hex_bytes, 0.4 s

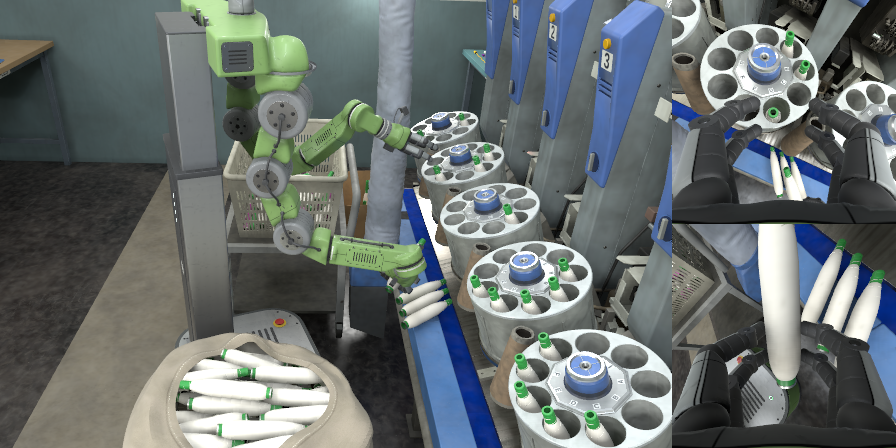R 221 971 1360, 2 72 70, 81 41 -43, 32, tips 19 -25 146, 18 23 146, -18 24 146, -18 -23 146. L 296 641 1564, 86 48 18, 35 -28 -90, 53, tips 18 35 147, 18 -35 147, -18 -35 146, -18 34 147. Base. Camera 1566, 2 50 87, 100 -3 0

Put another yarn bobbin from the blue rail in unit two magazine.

8D053C8C0B219A5766DCD80080080080080080080080080080080080048A71A6807D75957A492D800800800800800800800800800800800800800800800
